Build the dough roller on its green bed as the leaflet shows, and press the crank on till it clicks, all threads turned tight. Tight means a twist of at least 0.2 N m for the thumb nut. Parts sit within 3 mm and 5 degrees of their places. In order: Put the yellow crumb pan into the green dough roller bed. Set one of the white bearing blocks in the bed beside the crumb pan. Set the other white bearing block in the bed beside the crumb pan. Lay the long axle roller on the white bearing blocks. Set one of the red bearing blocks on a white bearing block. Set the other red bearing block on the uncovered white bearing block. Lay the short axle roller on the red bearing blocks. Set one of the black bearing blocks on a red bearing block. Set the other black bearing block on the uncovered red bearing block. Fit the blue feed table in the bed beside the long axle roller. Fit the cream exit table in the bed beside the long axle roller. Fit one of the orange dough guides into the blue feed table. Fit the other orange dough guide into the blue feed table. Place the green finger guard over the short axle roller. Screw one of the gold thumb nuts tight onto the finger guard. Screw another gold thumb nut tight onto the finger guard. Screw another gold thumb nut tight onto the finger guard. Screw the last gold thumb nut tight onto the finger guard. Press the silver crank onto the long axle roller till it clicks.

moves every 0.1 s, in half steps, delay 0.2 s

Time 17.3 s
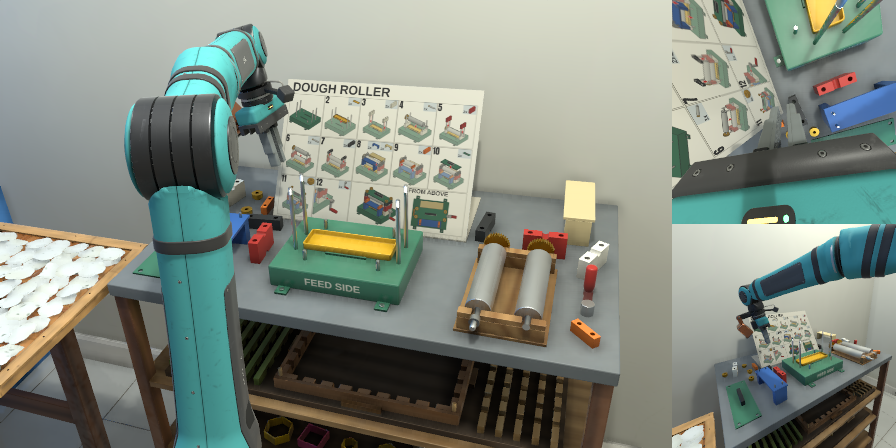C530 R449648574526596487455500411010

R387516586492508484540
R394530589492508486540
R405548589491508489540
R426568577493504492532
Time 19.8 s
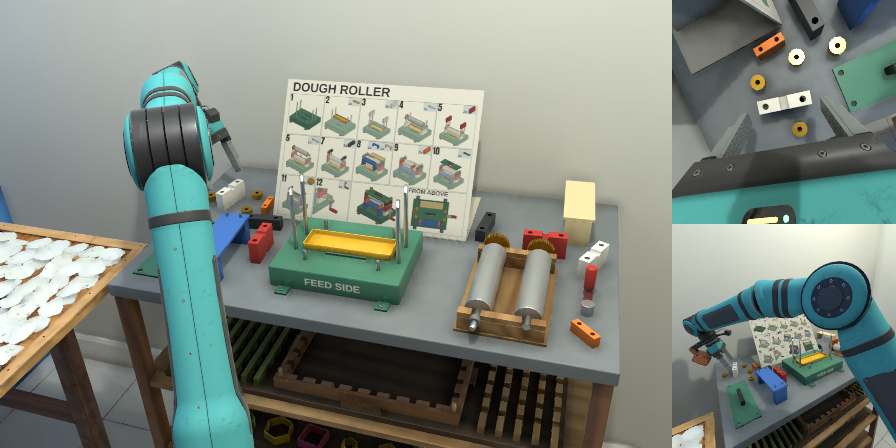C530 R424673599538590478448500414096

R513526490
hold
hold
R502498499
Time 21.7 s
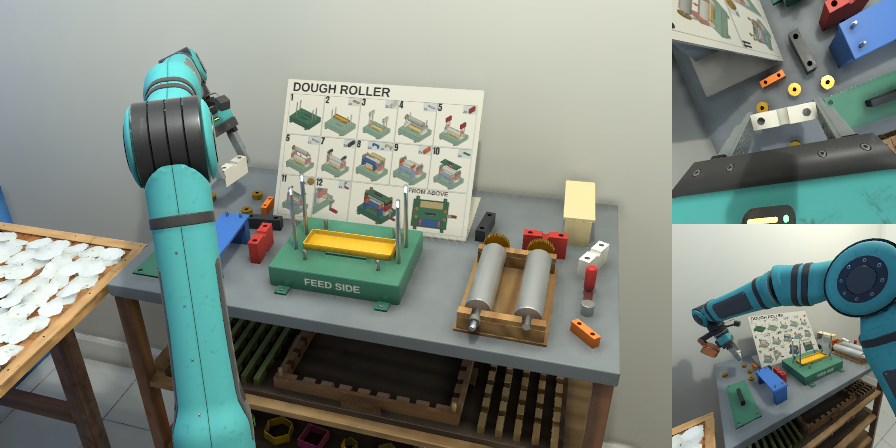C530 R433657587538590479452500412079

R565416404500488500500
R566420399498488501500
R569426396498488501500
R569434393499490498500
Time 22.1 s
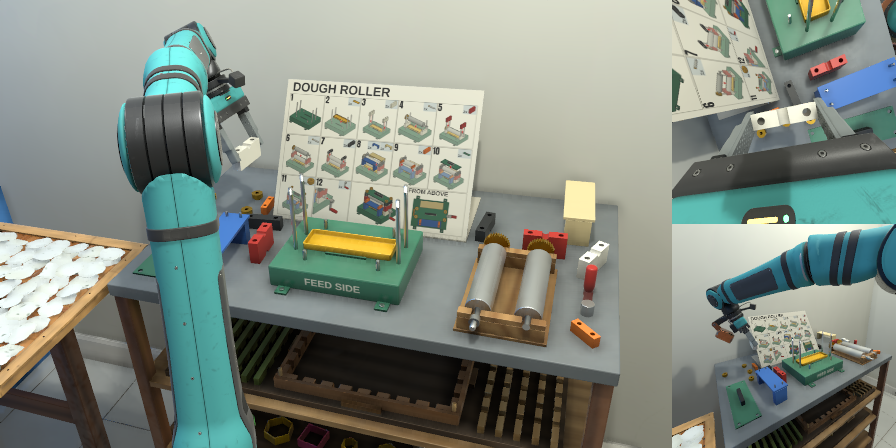C530 R447639567540590483460500408079

R574442392500492500500
R575456389500492500500
R572474391
R560500408
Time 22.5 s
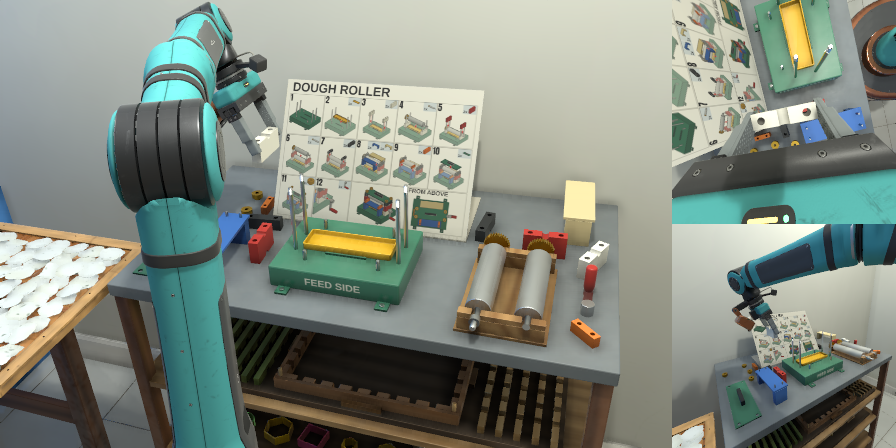C530 R460628547541590485466500406079

R544522432
R525532462
R509530482
R502516493
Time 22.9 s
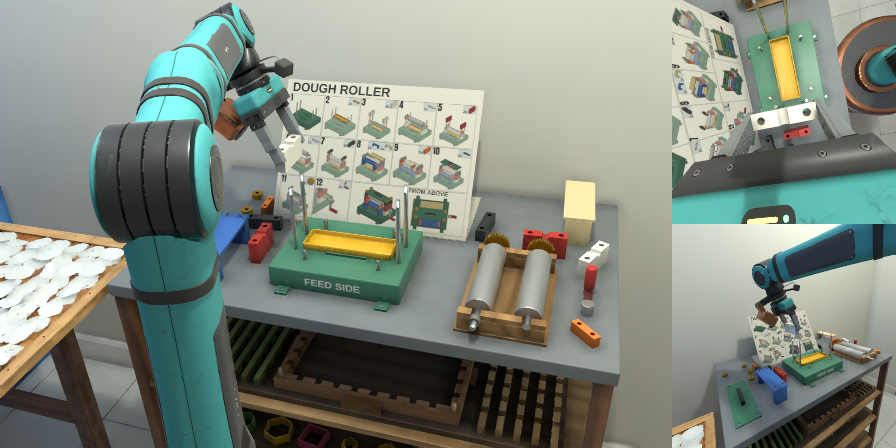C530 R469630534541590485467500406079

hold
R499498498
hold
hold
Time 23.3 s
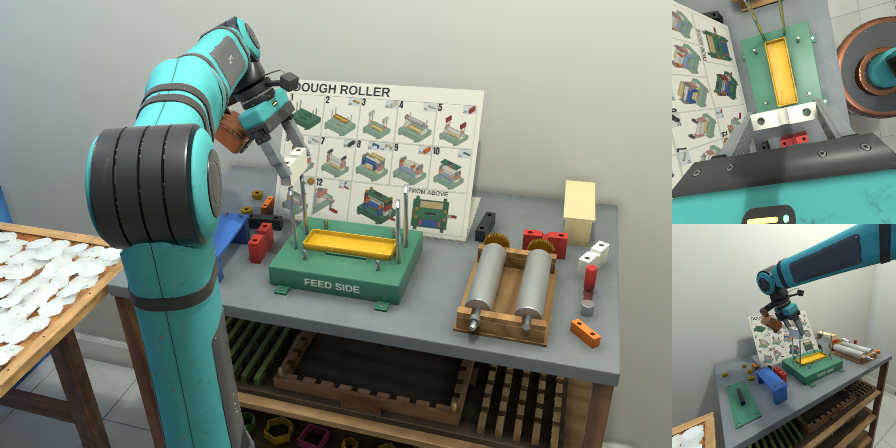C530 R469633533541590485467500406079

hold
hold
R499498498
R497498499
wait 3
R501498497
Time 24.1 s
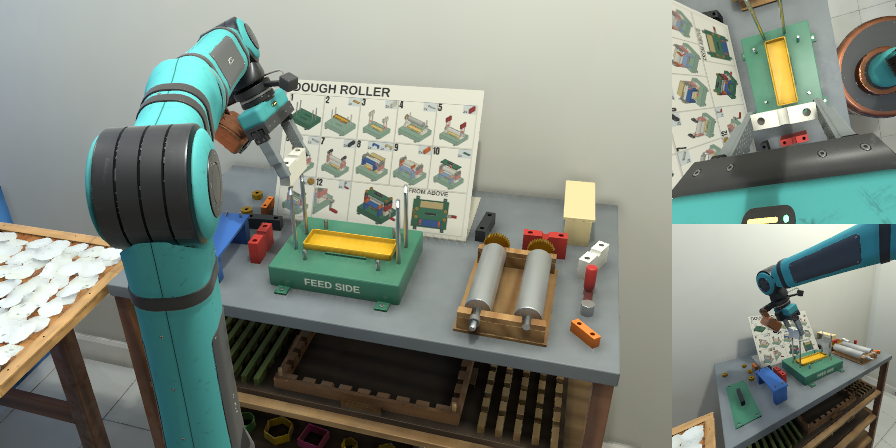C530 R469633533541590485467500406079

R503502497500498500500
R505506496
R503508497
R501510497502500499500
R501510497
R501510497
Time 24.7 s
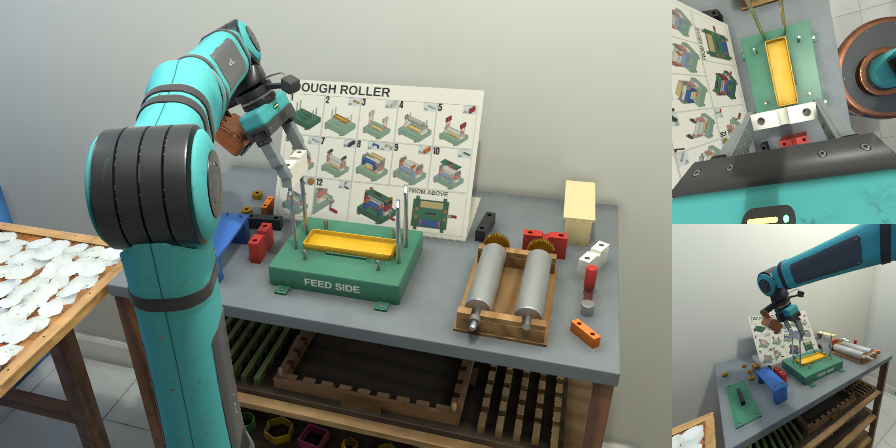C530 R470635533541590485468500405079

R499510498
R499510498
R499510498
R499510498
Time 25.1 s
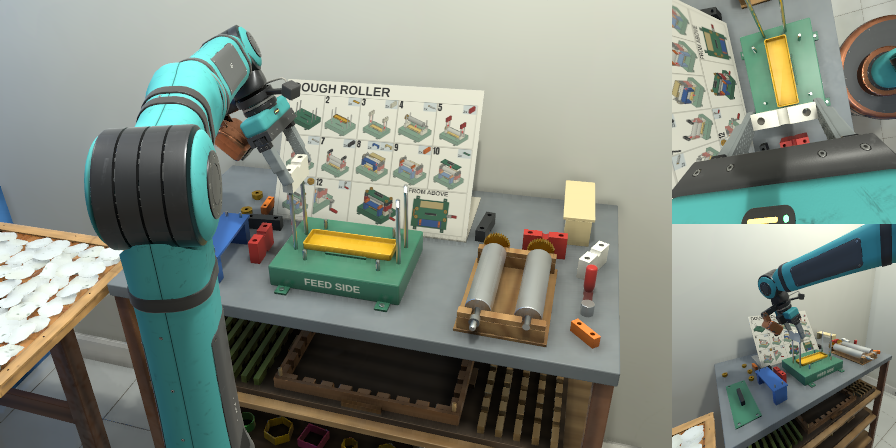C530 R470637533542590486468500405079

R499510498
R499510498
hold
hold
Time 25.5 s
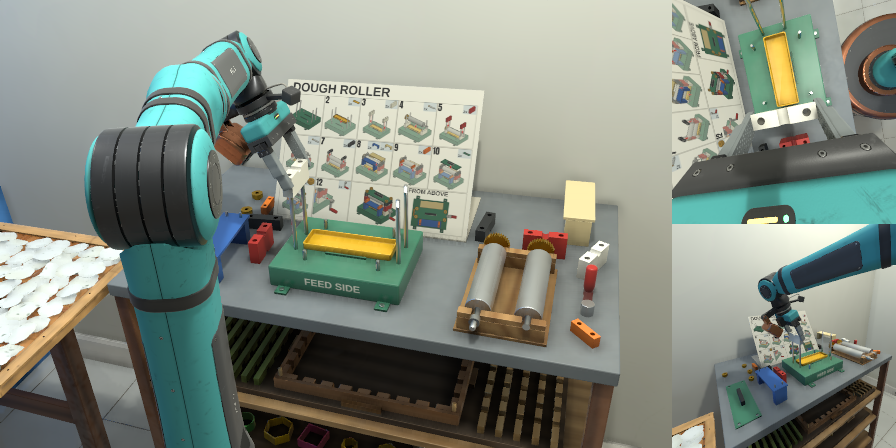C530 R470640533542590486467500405079

hold
R499512498
R499528498
R499554498
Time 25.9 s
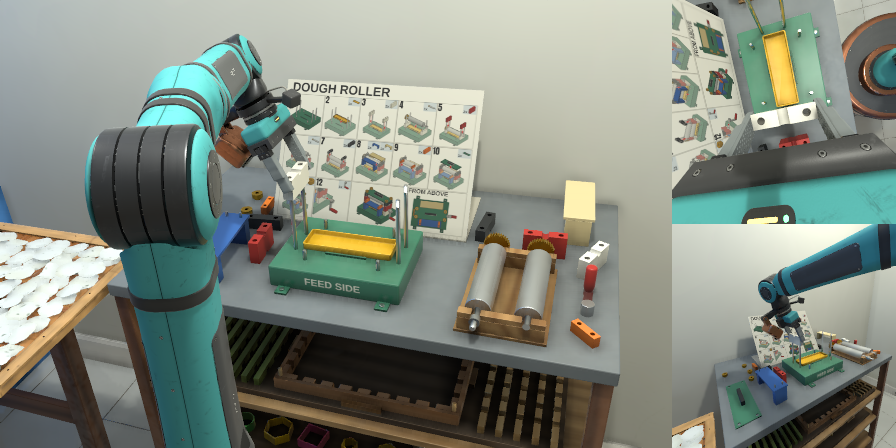C530 R470642532542590486467500405079

R499574498
R499588498
R499588498
R499578498
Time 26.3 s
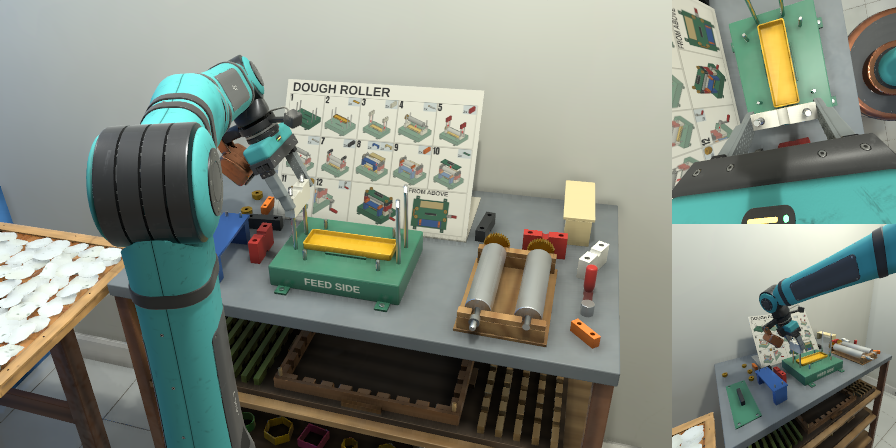C530 R470656533542590486467500405079

R499562498
R499542498
R499526498
hold
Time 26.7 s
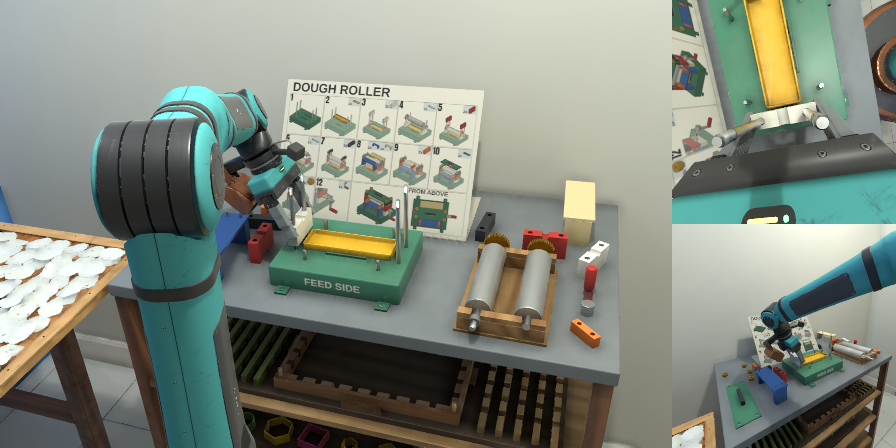C530 R470667533542590486468500405079

R499502498
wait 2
R501500497500500500510
R501500497500500500508
hold
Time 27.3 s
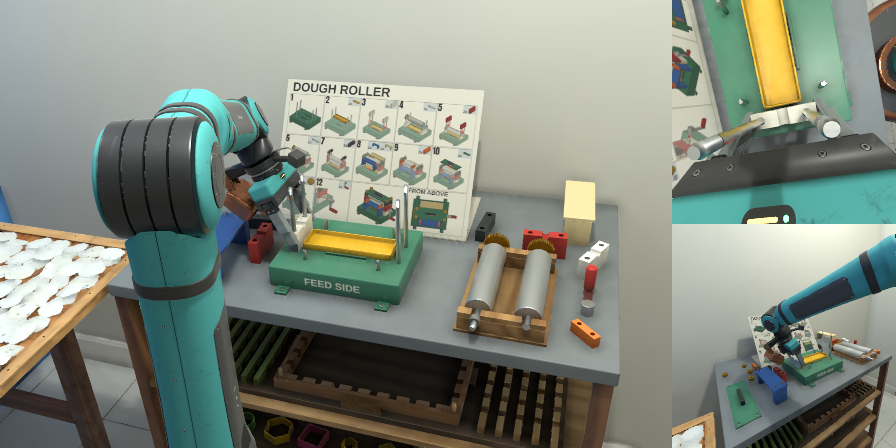C530 R470668533542590486468500405079

hold
R496490499
R488476502
R477448506
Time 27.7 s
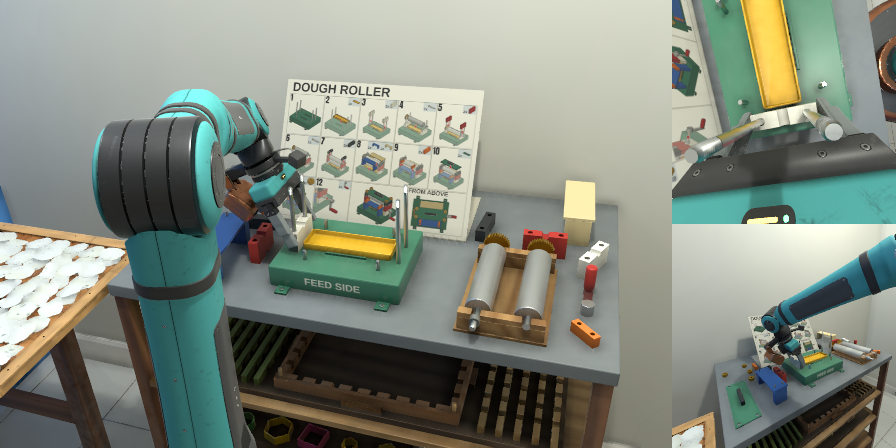C530 R470668533542590486468500405087

R462414511
R456388515500506500500
R462374517500518500500
R491378516500530500503
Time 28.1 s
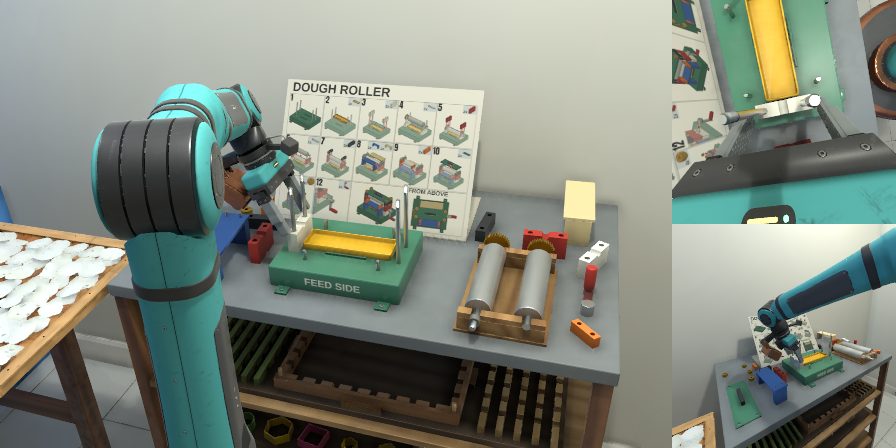C530 R465657534542590486467500405087

R532392511499542498500
R572414505499550498500
R598438500497556499500
R607458492497560499500
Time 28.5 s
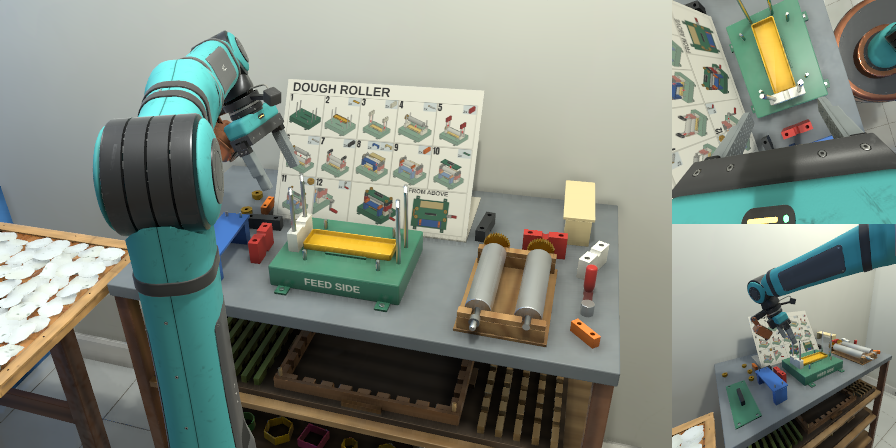C530 R465636537538590478449500414090

R610472487499562498500
R608482482499564499500
R605490478498566499500
R603496476497566498500
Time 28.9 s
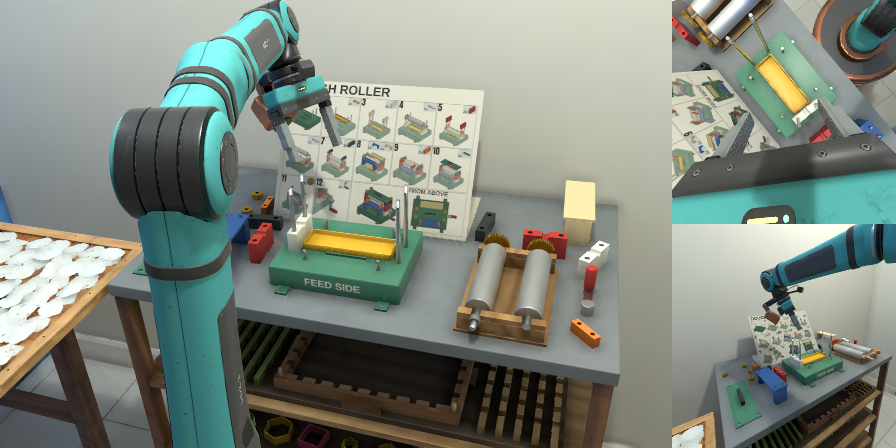C530 R487628536525590463417500444090

R598500472497566496500
R595502471499568497500
R591506469498570499500
R590508469498570500500
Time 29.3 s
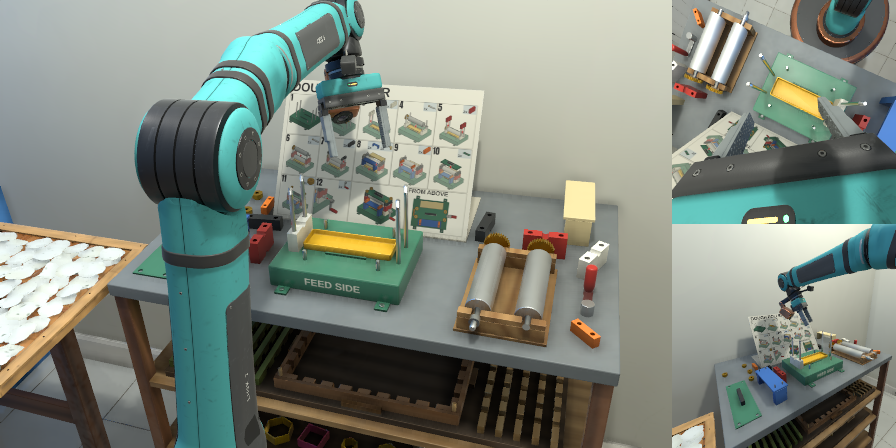C530 R503628532509589455402500479090

R587510469498568500500
R586510467498568498500
R585512467498570498500
R585514469498570501500
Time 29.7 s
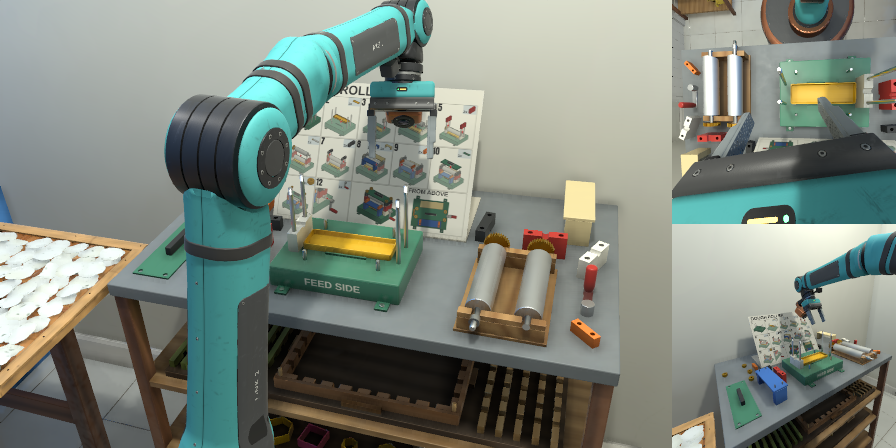C530 R522631526486588456405500530090

R585516469500570500500
R585516470500570500500
R585518470500570500500
R585518473499570501500
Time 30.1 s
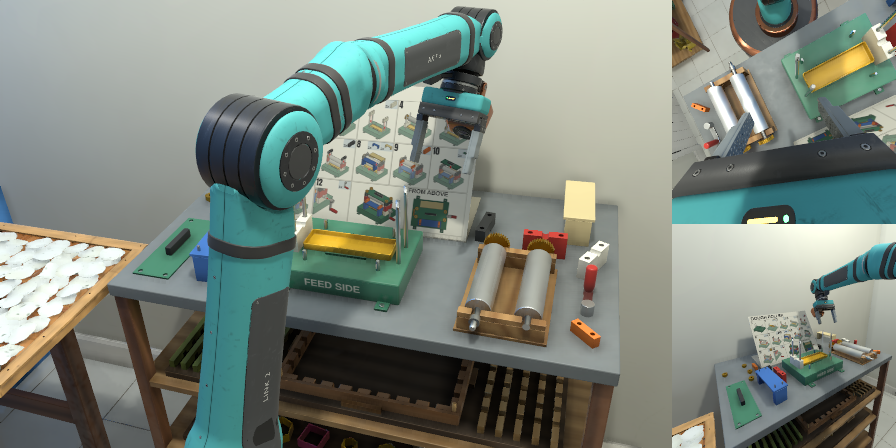C530 R539634520467588466428500570090

R588520474499570502500
R590522474500568500500
R592524476500568500500
R593526476500566500500
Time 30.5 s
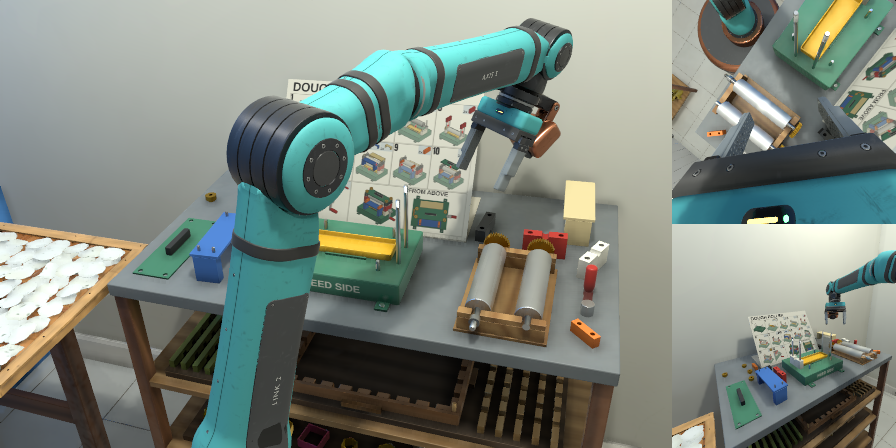C530 R556638516454587484467500594090

R597528480500566500500
R599530480500564500500
R600532481500564500500
R603538482500562500500
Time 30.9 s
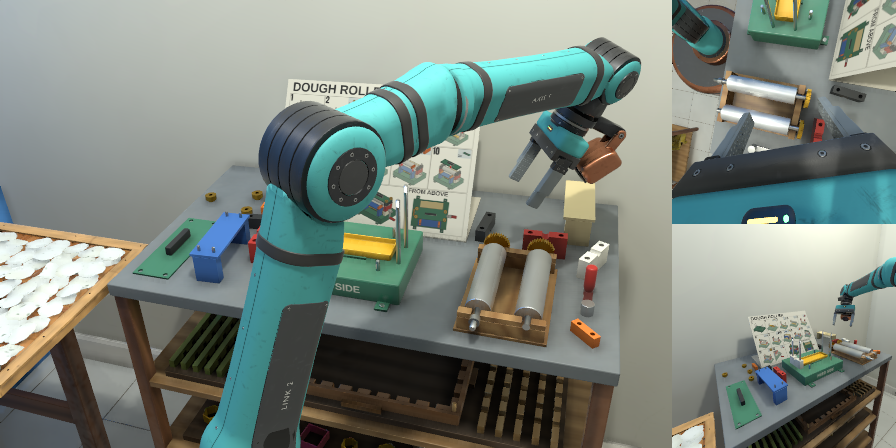C530 R572643512451587502504500600090

R605542483500560500500
R605552488500556500500
R604560493500552500500
R584568501502546499500
